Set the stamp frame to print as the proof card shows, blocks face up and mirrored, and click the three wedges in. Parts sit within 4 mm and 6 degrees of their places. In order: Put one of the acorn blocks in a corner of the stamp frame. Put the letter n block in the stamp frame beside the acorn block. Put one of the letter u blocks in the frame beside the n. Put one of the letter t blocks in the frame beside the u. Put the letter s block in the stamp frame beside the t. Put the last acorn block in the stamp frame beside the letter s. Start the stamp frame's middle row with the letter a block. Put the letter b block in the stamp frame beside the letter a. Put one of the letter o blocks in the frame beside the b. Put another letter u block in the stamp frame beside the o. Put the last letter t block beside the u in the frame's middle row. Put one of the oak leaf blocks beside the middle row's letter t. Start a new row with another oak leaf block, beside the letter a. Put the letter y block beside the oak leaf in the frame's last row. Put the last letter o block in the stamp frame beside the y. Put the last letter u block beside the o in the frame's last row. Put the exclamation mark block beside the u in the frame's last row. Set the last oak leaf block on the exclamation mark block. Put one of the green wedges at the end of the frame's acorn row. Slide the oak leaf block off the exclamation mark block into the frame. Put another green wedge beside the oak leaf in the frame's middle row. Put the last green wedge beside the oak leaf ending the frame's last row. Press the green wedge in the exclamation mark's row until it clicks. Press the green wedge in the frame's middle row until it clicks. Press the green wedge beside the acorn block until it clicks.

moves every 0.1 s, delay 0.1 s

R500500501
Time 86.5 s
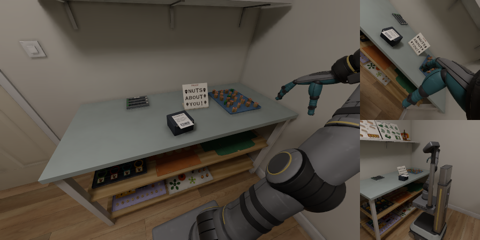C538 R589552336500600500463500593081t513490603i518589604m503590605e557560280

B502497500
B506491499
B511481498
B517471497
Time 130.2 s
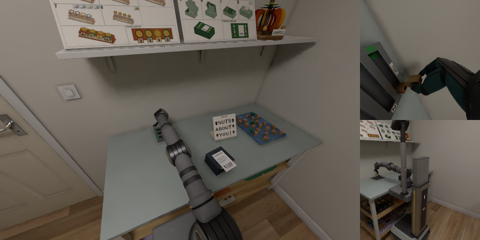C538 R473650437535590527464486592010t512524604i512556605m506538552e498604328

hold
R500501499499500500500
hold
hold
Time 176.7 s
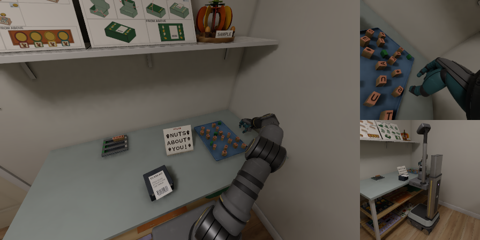C538 R600641403498599515484485598018t513518605i513560606m505536562e563581309

R501533501
R501523500
R500512500
hold
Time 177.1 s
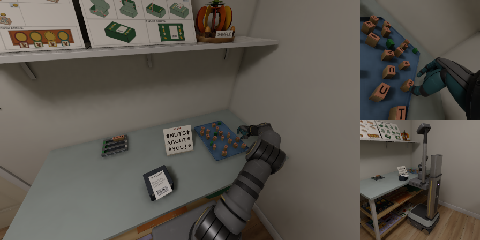C538 R601655403498599515484485598018t513518605i513560606m505536562e566586311

hold
hold
R499508503
R499516505
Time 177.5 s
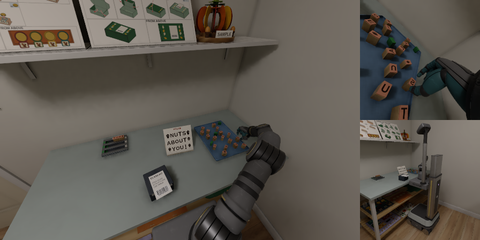C538 R601656403498599515484485598018t513518605i513560606m505536562e567586311

R499521505
R500517503t499503500i499496500
R499510501t499506500i499493500
Rt500505500
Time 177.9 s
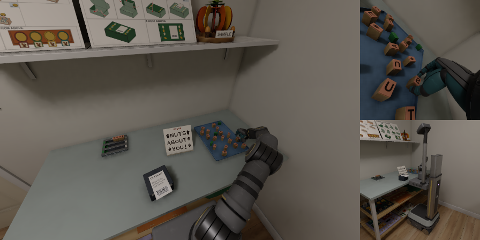C538 R600662404498599515484485598016t513519605i513559606m505536562e568590312

Rt500505500
R500500500t501504499i501494498
Rt501508498i502490497m500500498
R500499500t501509497i502489496m501500497
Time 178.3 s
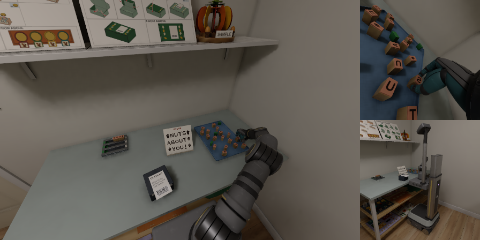C538 R600663404498599515484485598011t513522605i513555606m505536562e568590312

R500493500t501511497
R500485500i501490497m500500497
R499474500m500500497
R498467500
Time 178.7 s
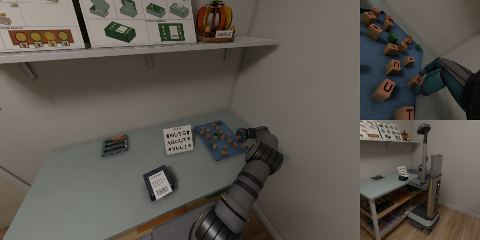C538 R601660404498599515484485598011t513522604i513554605m505536559e567589312

R492467502
R482474504m500500497
R465480508500499500500
R450484511500498500500
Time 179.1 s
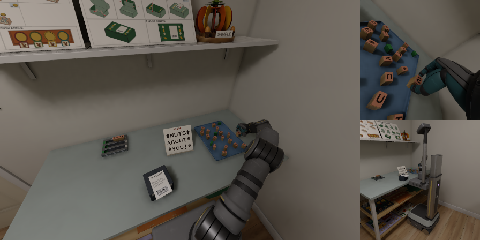C538 R598650405498599515484485598011t513522604i513554605m506536556e564584311

R438486513500497500500
R431489514500496500500m500501498
R428490515
R428491515499497501500
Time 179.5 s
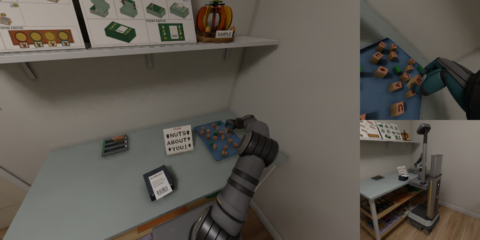C538 R579645409497599515482484597011t513522604i513554605m506537554e556576310

R428492515499497501500
R428493515499496500500
R428493515500496500500
R428493515500497500500
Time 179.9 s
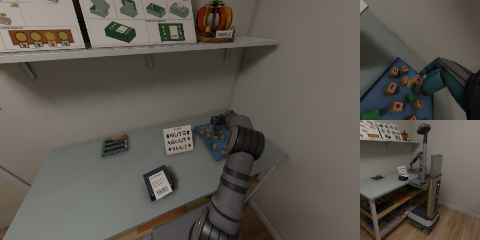C538 R551642414497599514477485596011t513522604i513554605m506538553e546571312

R429492515500497500500
R428493515500497500500
R428493516500497500500
R428495515500497500500
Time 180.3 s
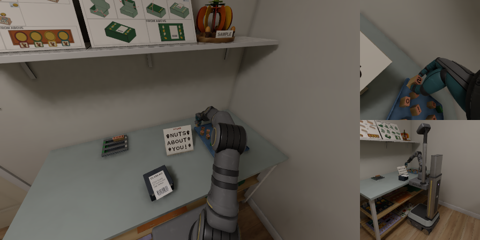C538 R526640419496599514474485595011t513522604i513554605m506538553e535570315

R428498515500497500500
R429502515500497500500
R429506515500497500500
R429509515500497500500
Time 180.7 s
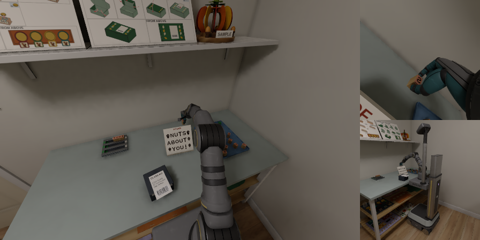C538 R501639424495599513470486594011t513522604i513554605m506538553e522573319

R429511515500497500500
R430513515500497500500
R436515514501497500500
R445515512501497500500
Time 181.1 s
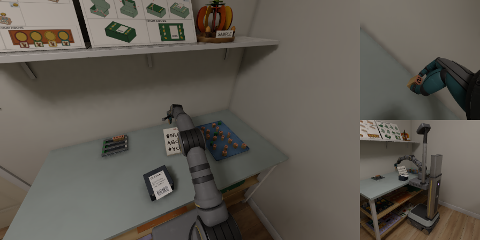C538 R479643429495599513467486593011t513522604i513554605m506538553e509584324

R459514509
R472511506
R485507503
hold
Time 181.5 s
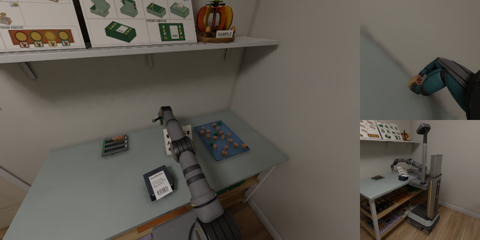C538 R462648432495599513465486592011t513522604i513554605m506538553e502599328

hold
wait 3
R501499500
R502499500
hold
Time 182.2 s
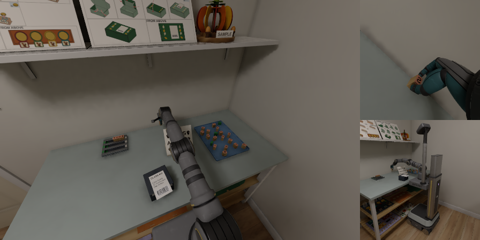C538 R461649432495599513465486592011t513522604i513554605m506538553e501601329

hold
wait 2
B500506500
B500515500
R499499499 B500527500
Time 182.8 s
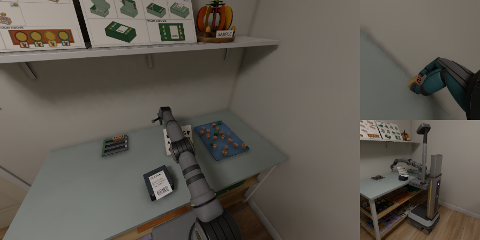C538 R461649432495599513465486592011t513522604i513554605m506538553e501601328

B500538500
B500548499
B500557499
B500563499
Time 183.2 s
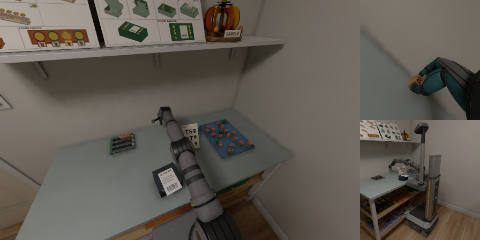C538 R461649432495599513465486592011t513522604i513554605m506538553e501601328

B500568500
B500571500
B500572500
B500571499
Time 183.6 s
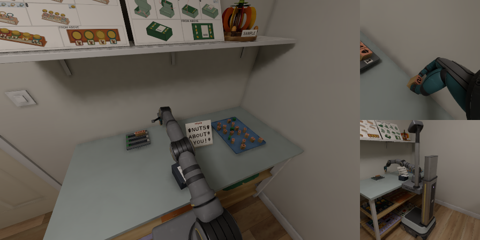C538 R461649432495599513465486592011t513522604i513554605m506538553e498601327

B500569499
B500564499
B500558500
B500549500
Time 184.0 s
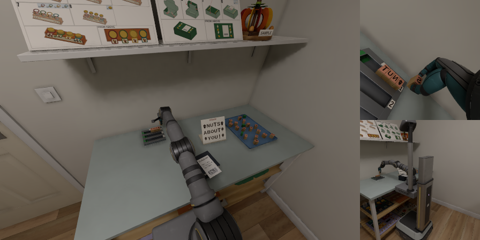C538 R461649432495599514465486592011t513522604i513554605m506538553e502600329

B500540500
B500529499
B500518500
hold
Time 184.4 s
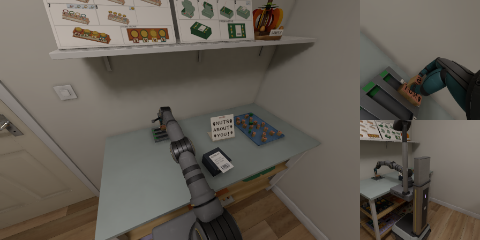C538 R462649432495599514465486592011t513522604i513554605m506538553e501601328

hold
hold
hold
hold
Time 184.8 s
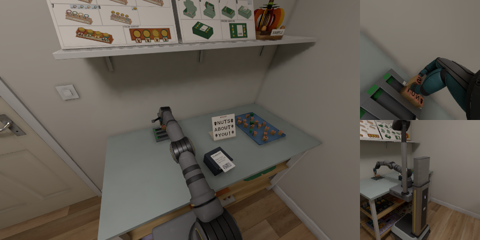C538 R461649432495599513465486592011t513522604i513554605m506538553e501601328

hold
R497504498499499500500
R494509497499498499500
R494509497
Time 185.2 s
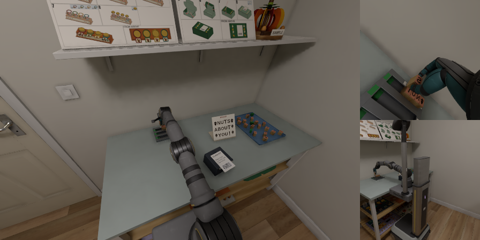C538 R461649432495599513464486592011t513522604i513554605m506538553e501601329

hold
hold
hold
R500508500
R499516500499499501500
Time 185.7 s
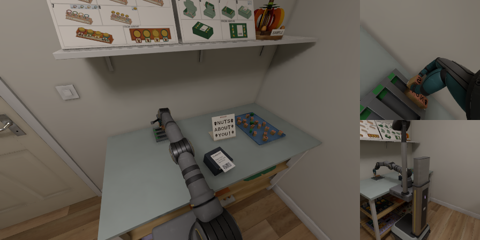C538 R460651431496599512463487592011t513522604i513554605m506538553e501602329

R499520500
R500517500
R501512500500500500500
R501509500
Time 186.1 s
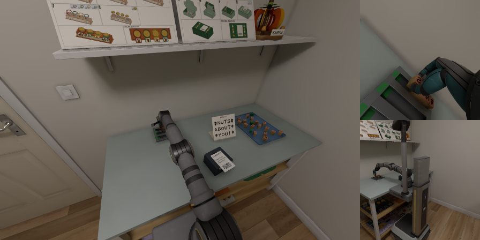C538 R459657431495599512462487592011t513522604i513554605m506538553e501605329

R501508500
R502509500t500511497i502491498
R502509500
R503507501
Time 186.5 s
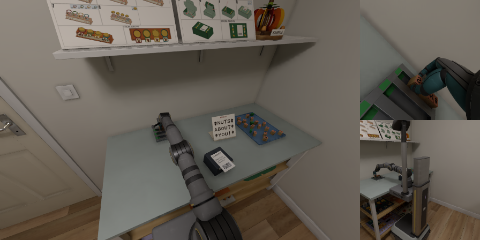C538 R459660431495599512462487592011t513522604i513554605m506538553e501606329

R502504501
hold
hold
Rt500508498i500492498
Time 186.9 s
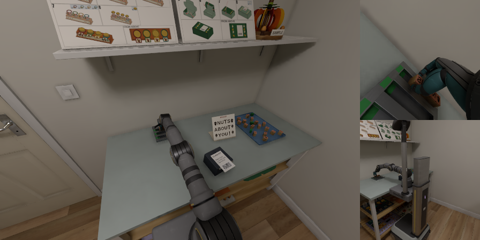C538 R460662431495599512462487592011t512523604i514555606m506538553e501607330

Rt500503500i500497500
Rt500499500i500501500
Rt500498500i501501500
Rt500498500i501502500
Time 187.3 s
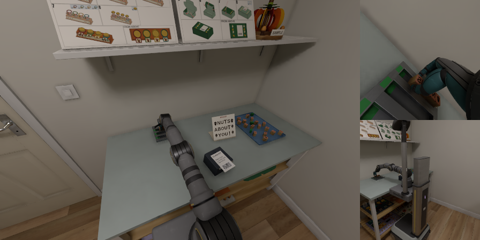C538 R460662431495599512462487592012t512522604i513556606m506537552e501607330

Rt500497500i501502500
Rt500496500i500502500
hold
Rt500496500
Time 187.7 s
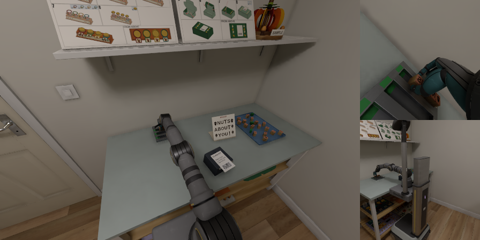C538 R460662431495599512462487592015t512521604i514559606m506537552e501607330

Rt500496501
R501498500
R501488500t499496501
R501477500t499495500i500501499
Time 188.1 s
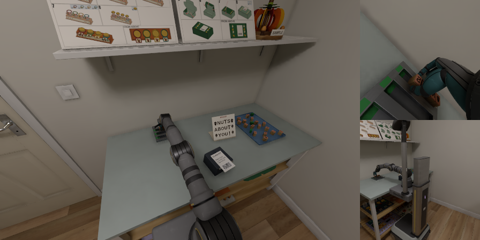C538 R460662431495599512462487592017t512519604i514559606m506537552e501607330

R504470498500499500500t500499500i500502500m500499502
R510470495500497500500t500501500m500500505
R523469489500493500500t501502500i499501500m500500505
R534467482500489500500m500500505
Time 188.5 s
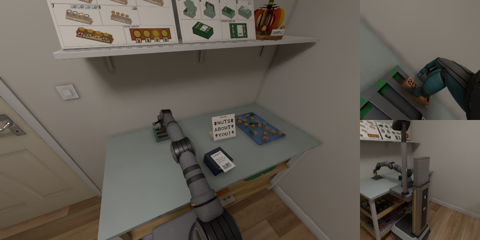C538 R462653430495599511461487591020t512517604i514561606m506537556e502601329

R547471474500484500500m500500505
R555479469500481500500
R560487466500479501500m500500503
R562491465500478501500
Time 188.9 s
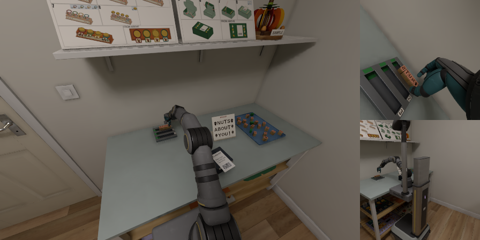C538 R478644422493599511445487582019t513517604i513561605m506537561e515582324

R563493465500478501500
R564494465500478500500
R564495466500478501500
R564496466500478501500
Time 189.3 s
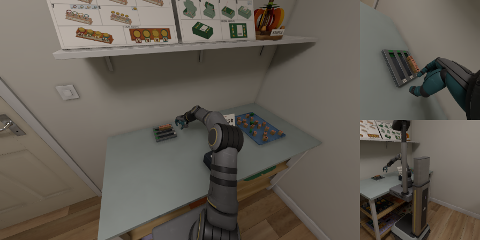C538 R499642410490599510426486565019t513518604i513561605m506537562e534573318

R565497466499478501500
R565497466499478501500
R565497466499478500500
R565496466499478501500
